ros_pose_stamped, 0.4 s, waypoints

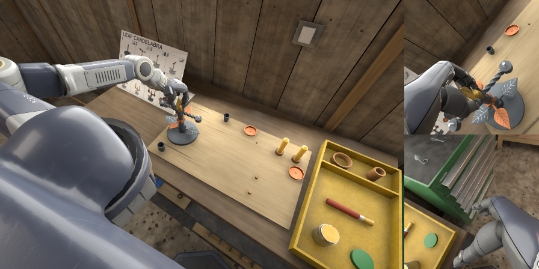R 287 -405 205, 51 47 -72, 33 -88 -34, 96, tips 15 -12 123, 21 106 124, 4 106 125, -13 107 122, -28 104 102. L 442 480 178, 0 1 -100, -99 14 0, 14, tips 16 -31 124, 23 -61 125, 6 -59 125, -10 -42 56, -22 -42 51. Base. Head 41 51. Camera 88 52 688, 47 41 -78, 66 -75 0
right_pose: {position: {x: 0.2871, y: -0.4046, z: 0.2051}, orientation: {x: -0.922, y: -0.108, z: -0.300, w: 0.220}}
right_gripper: {position: 0.0960}
right_thumb: {thumb_x: 0.0149, thumb_y: -0.0120, thumb_z: 0.1231}
right_index: {index_x: 0.0211, index_y: 0.1056, index_z: 0.1242}
right_middle: {middle_x: 0.0039, middle_y: 0.1063, middle_z: 0.1253}
right_ring: {ring_x: -0.0126, ring_y: 0.1067, ring_z: 0.1216}
right_little: {little_x: -0.0282, little_y: 0.1044, little_z: 0.1022}
left_pose: {position: {x: 0.4423, y: 0.4798, z: 0.1780}, orientation: {x: -0.658, y: 0.753, z: 0.003, w: 0.000}}
left_gripper: {position: 0.0140}
left_thumb: {thumb_x: 0.0158, thumb_y: -0.0312, thumb_z: 0.1243}
left_index: {index_x: 0.0231, index_y: -0.0614, index_z: 0.1250}
left_middle: {middle_x: 0.0064, middle_y: -0.0590, middle_z: 0.1247}
left_ring: {ring_x: -0.0099, ring_y: -0.0421, ring_z: 0.0560}
left_little: {little_x: -0.0219, little_y: -0.0418, little_z: 0.0506}
base: {forward: 0.0000, left: 0.0000, turn_left: 0.000}
head: {pan: 0.716, tilt: 0.898}

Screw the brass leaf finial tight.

right_pose: {position: {x: 0.2878, y: -0.4052, z: 0.2046}, orientation: {x: -0.922, y: -0.107, z: -0.300, w: 0.220}}
left_pose: {position: {x: 0.4439, y: 0.4771, z: 0.1781}, orientation: {x: -0.404, y: 0.915, z: 0.000, w: -0.002}}
left_gripper: {position: 0.0001}
left_thumb: {thumb_x: 0.0161, thumb_y: -0.0438, thumb_z: 0.1206}
left_index: {index_x: 0.0231, index_y: -0.0584, index_z: 0.1240}
left_middle: {middle_x: 0.0062, middle_y: -0.0547, middle_z: 0.1229}
left_ring: {ring_x: -0.0100, ring_y: -0.0427, ring_z: 0.0560}
left_little: {little_x: -0.0213, little_y: -0.0410, little_z: 0.0512}
base: {forward: 0.0000, left: 0.0001, turn_left: 0.000}
head: {pan: 0.715, tilt: 0.898}
